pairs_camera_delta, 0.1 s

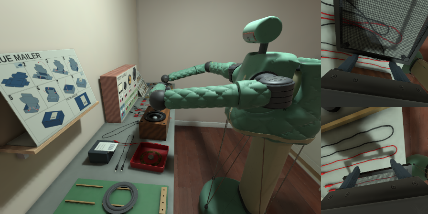R 47 -109 1699, -1 91 41, 99 7 -13, 88. L 0 16 1410, -1 92 38, 99 7 -13, 88. Base. Camera 1443, 1 -92 -40

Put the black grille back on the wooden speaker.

R: position x=+0 y=-44 z=-29 rotation rx=-1.1 ry=-0.1 rz=+0.0 grip=-1 | L: position x=+4 y=-51 z=-16 rotation rx=+1.0 ry=+0.2 rz=-0.1 | base forward=+0 left=+0 turn_left=+0.0
